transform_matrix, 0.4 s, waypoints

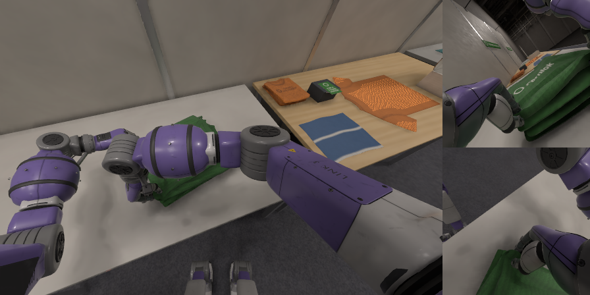R 301 208 879, 26 -37 -89, -39 81 -45, 4, tips 15 45 122, 21 64 125, 4 63 125, -12 58 121. L 481 335 881, 27 -37 -89, -46 76 -46, 4, tips 15 -31 124, 21 -49 125, 5 -51 127, -12 -47 122. Base. Head 0 54. Camera 131 -1 1365, 59 0 -81, 0 -100 0
right matrix: -0.883 -0.389 0.262 0.301 -0.464 0.806 -0.368 0.208 -0.067 -0.447 -0.892 0.879; gripper: 0.004; thumb: 0.015 0.045 0.122; index: 0.021 0.064 0.125; middle: 0.004 0.063 0.125; ring: -0.012 0.058 0.121
left matrix: -0.844 -0.464 0.269 0.481 -0.535 0.759 -0.370 0.335 -0.032 -0.457 -0.889 0.881; gripper: 0.004; thumb: 0.015 -0.031 0.124; index: 0.021 -0.049 0.125; middle: 0.005 -0.051 0.127; ring: -0.012 -0.047 0.122
base: 0.000 0.000 0.000
head: 0.001 0.943

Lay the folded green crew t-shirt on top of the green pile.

right matrix: -0.883 -0.391 0.260 0.299 -0.465 0.805 -0.368 0.210 -0.065 -0.446 -0.893 0.875; gripper: 0.000; thumb: 0.019 0.070 0.109; index: 0.020 0.047 0.119; middle: 0.005 0.055 0.122; ring: -0.013 0.057 0.120
left matrix: -0.844 -0.469 0.260 0.479 -0.536 0.761 -0.365 0.337 -0.027 -0.448 -0.894 0.875; gripper: 0.000; thumb: 0.019 -0.066 0.109; index: 0.018 -0.028 0.115; middle: 0.005 -0.038 0.120
